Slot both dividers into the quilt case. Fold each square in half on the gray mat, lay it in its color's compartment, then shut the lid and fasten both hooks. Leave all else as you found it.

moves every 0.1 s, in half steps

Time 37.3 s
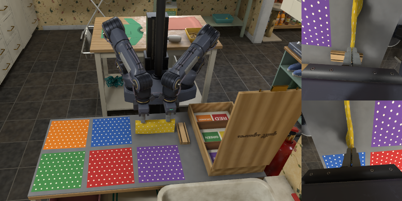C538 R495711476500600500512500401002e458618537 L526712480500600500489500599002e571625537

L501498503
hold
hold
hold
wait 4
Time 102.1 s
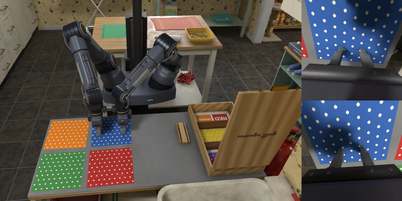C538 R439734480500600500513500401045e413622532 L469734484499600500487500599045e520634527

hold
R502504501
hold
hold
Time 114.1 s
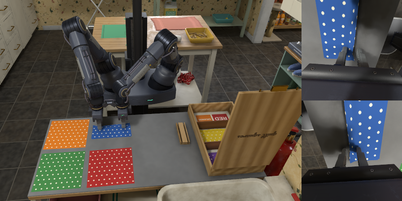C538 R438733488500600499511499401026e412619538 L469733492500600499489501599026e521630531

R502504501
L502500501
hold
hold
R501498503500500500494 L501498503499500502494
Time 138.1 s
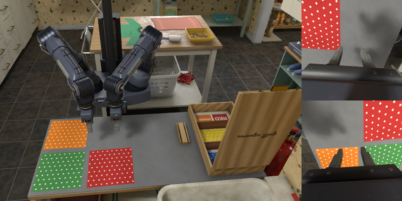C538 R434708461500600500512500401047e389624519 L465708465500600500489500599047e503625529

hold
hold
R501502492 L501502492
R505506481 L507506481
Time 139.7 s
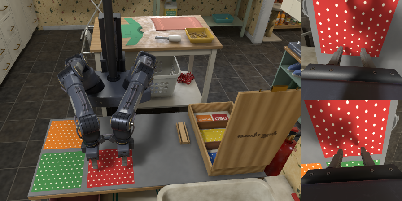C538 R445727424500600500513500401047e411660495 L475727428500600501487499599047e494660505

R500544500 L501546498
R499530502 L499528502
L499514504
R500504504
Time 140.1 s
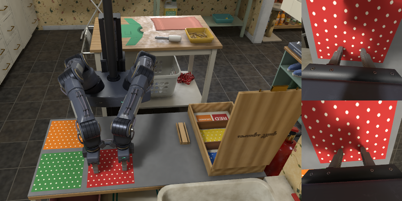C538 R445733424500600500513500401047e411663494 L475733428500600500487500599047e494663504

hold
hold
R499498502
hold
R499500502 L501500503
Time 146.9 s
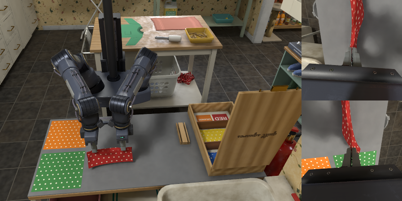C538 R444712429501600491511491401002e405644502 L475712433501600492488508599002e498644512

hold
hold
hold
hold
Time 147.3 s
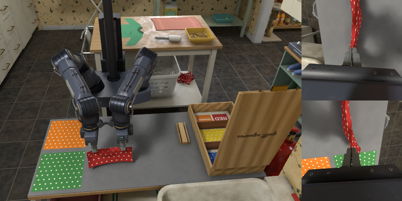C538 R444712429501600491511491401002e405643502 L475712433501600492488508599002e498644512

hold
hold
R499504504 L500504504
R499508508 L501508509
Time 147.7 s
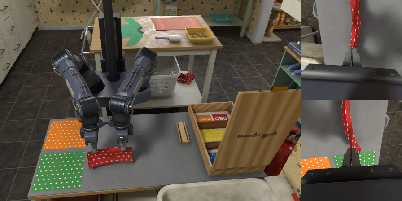C538 R444712429501600491512491401002e405643502 L475712433501600492488508599002e498644513

R497508518496500499500 L500508517496500499500
R496504526494500500500 L496504526492500499500
R496502533492500499500 L495502535492500499500
R496502537492500499500 L496502537492500499500
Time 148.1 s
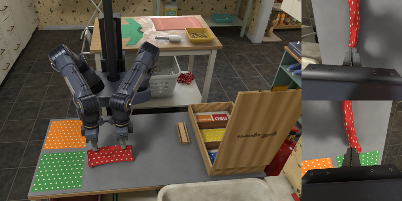C538 R444714434502599487512487401002e401638506 L474714438502599488488513599002e500638517

R495504536490500498500 L497506535492500499500
R495506535490500498500 L497506535490500498500
R497506535490500498500 L496508537489500500500
R497506535492500499500 L495508535489502500500
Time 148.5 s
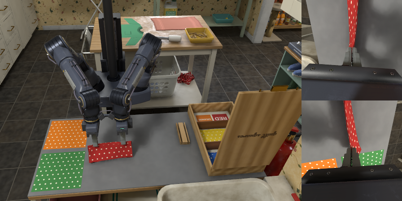C538 R443715441503598480511480403002e397631512 L474715445502598481488520597002e502630524

R497510535492500499500 L495510535490500498500
R496514533489500500500 L496512533490500498500
R496516533489500500500 L498514533490500498500
R497514531490500498500 L497516531490500498500
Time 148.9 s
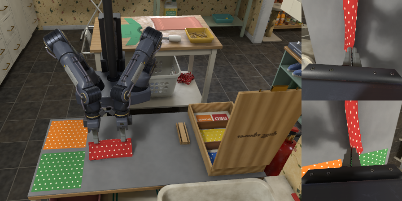C538 R442718447503597474511474404002e396625517 L473718451503597474489526596002e503625529

R497518531490500498500 L497518531490500498500
R496520528490500498500 L496520528489500500500
R496522526487500499500 L498522527489500500500
R497522525487500499500 L497524525488500498500
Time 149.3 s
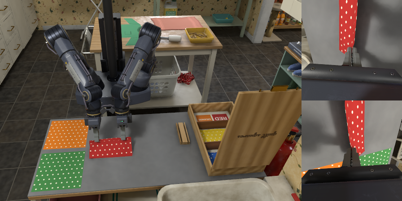C538 R441723454504594466511466407002e396622521 L472723457503594466489534593002e501622533

R498526521487500499500 L498526521488500498500
R498528516487500499500 L497528518487500499500
R499530515488500498500 L499528515487500499500
R498528510488500498500 L500526511488500498500
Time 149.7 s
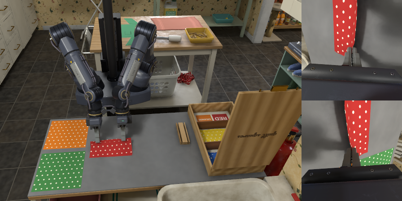C538 R441729457505590458510457410002e401620524 L472729461504590458490543590002e495620535

R499520508492500499500 L500520506492500499500
R500512506494500500500 L500514504494500500500
L501506503
R499502502
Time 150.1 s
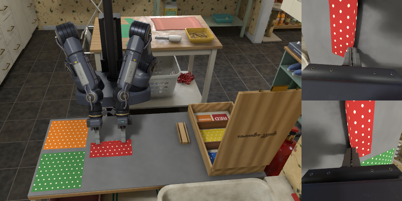C538 R441732458506588453510453412002e407620525 L472732462505588453490547588002e489620535

hold
hold
hold
R501496498500500500511 L500496496500500500511
R501494492500500500524 L501494492500500500524
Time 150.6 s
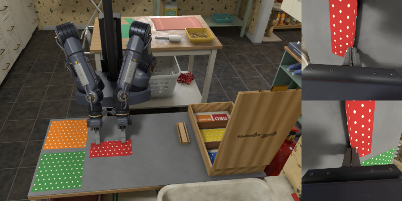C538 R441732458506588454510453412002e406620525 L471732461505588454490547588002e490620535

R502492488 L502492490
R502492490 L502492490
R500494494 L500494494
hold
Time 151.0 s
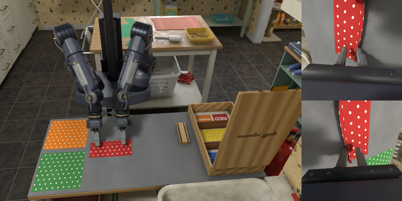C538 R441731455506588454510453412026e405621524 L472731459505588454490547588026e491621534

hold
hold
R500496504502500501500 L501496503
R500496506504500501500 L500496504504500500500
R498494506508500501500 L500494506509500499500
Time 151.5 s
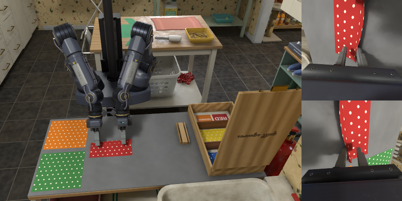C538 R441731456505589455510455411026e404621524 L472731459505589455490546588026e492621534

R500492506511500500500 L499492508513500501500
R498490510513502501500 L498490510514500503500
R499488513515500501500 L498488512514500503500
R498488510515500501500 L498488510515500501500
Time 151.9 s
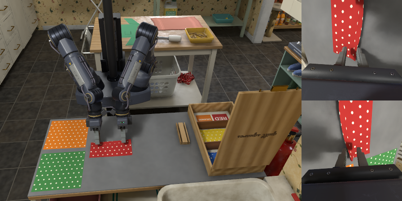C538 R441729457504593463510463408026e399622522 L472729461504593463489537592026e498622533

R498490510514500503500 L498490510513500501500
R499494508510500502500 L499494508510500502500
R500496506506500500500 L500494506506500500500
L500496504504500500500
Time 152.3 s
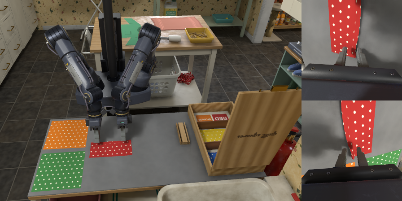C538 R441728459503596471511470405026e396623520 L472728462504596471489530595026e501623532

hold
L499500502
hold
hold
hold
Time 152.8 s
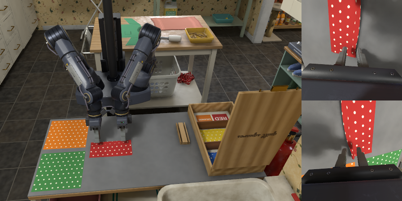C538 R441728459504596471511471405026e396623520 L471728462504596472489529595026e501623532

R501500503504500500500 L501500503504500501500
R501502503510500502500 L501502503508500501500
R501504503516500502500 L501504503515500501500
R501506503521500502500 L501506503520500503500
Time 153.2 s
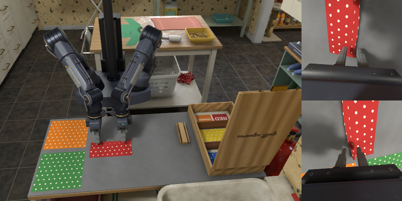C538 R441728459503598479511479403026e395625518 L472728462503598479489521597026e503624530

R501508503525500503500 L501508503525500503500
R501510503525500503500 L501510503526500504500
R501514503521500502500 L501514503520500503500
R501518503516500502500 L501516503515500501500
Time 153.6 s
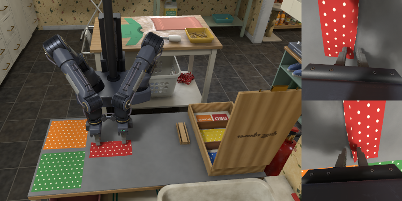C538 R441731459501600496511496401026e395631512 L472731463500600496489504599026e505630524

R501516503510500502500 L501516503511500500500
R499510502506500500500 L499512502506500500500
hold
R500500500500500500500
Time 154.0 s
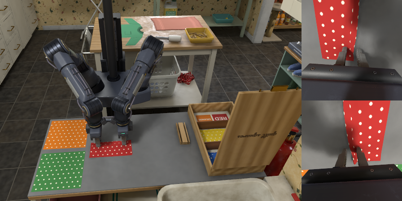C538 R441733459500600500511500401026e396634509 L472734463500600500489500599026e504633521

hold
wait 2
R499498502500500500494 L500498500500500500494
hold
hold
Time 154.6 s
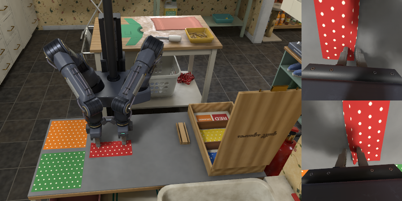C538 R441733459500600500511500401026e396634509 L472733462500600500489500599020e504633521

hold
hold
hold
R499498502500500500494 L499500502500500500494
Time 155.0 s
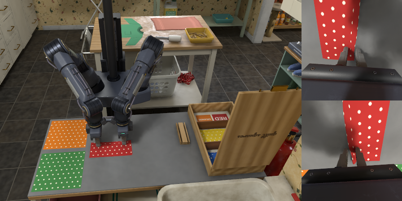C538 R441733459500600500511500401020e396634509 L472733462500600500489500599020e504633521

R500498500 L500500500
R501500498500500500493 L501498498500500500486
R501500496500500500493 L501498496
R500498496500500500495 L501498496
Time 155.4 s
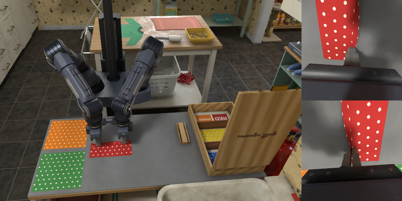C538 R441734458500600500511500401002e396634509 L472734462500600500489500599000e504634521

R500498496 L501498496
R501500496 L500498496
R501500498
R500498500 L500498500
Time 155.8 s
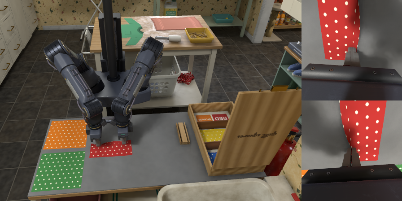C538 R441734457500600501511501401002e397635508 L472734461500600500489500599000e504635520

R500498500 L500498500
hold
hold
L501494503
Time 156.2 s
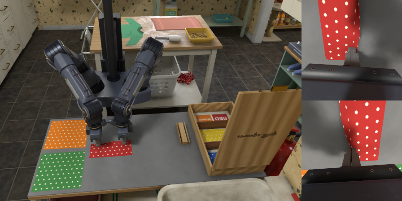C538 R441734457500600501511500401002e397635508 L472733460500600500489500599000e504635520

L500490504500500500516
L500486506
L499486508500500500530
L499492508
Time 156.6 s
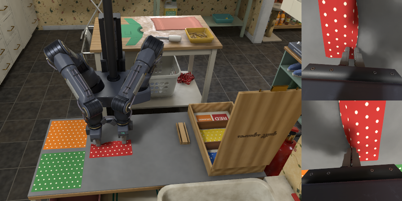C538 R441734457500600500511500401002e397635508 L472731461500600500489500599019e504633521

L499498508
L500500506
L500502504
L499504502
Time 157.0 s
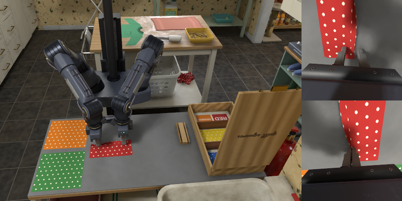C538 R441733457500600500511500401002e397635508 L472732462500600500489500599030e505633521

L499508502
L499508502
L501506503
L501502503
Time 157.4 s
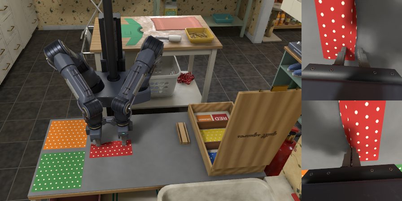C538 R441734457500600500511500401002e397635508 L472733462500600500489500599030e504634521

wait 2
L499500502
L499502502
L499504502
L499504502
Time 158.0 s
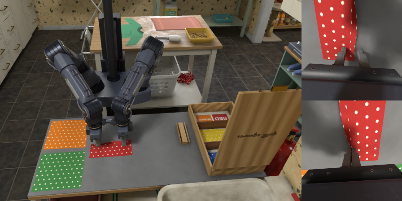C538 R441734457500600500511500401002e397635508 L472734462500600500489500599030e504634521

L499504502500500500495
L501504503
hold
L499504502500500500500
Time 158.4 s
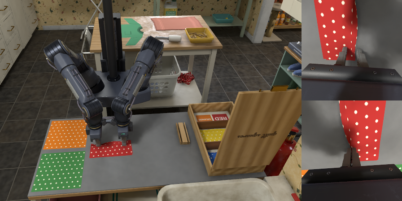C538 R441734457500600500511500401002e397635508 L472734462500600500489500599025e504634521

L500504504500500500496
L501504503
L501504503502500501494
hold
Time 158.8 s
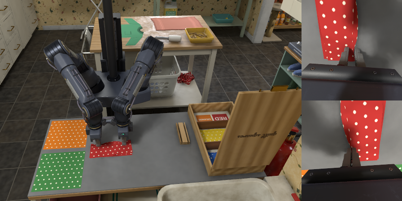C538 R441734457500600500511500401002e397635508 L472734462500600499489501599016e504634521

L499504502502500501496
L500504500
L500504500501500498494
L500504500500500500494
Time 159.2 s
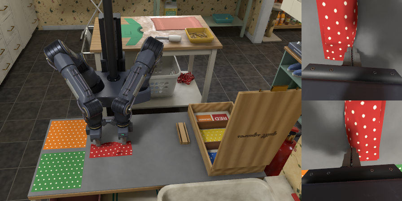C538 R441733457500600500511500401002e397635508 L472734461500600499489501599002e504634520

L499504502
L500504500
hold
L501504498
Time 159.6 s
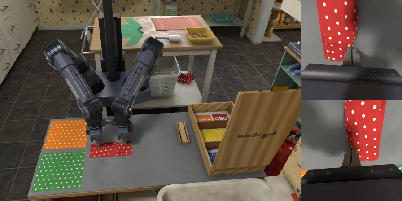C538 R441733457500600500511500401002e397635508 L472734461500600500489500599002e504634520

hold
hold
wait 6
R500492500 L501496498
R500484500 L501488498
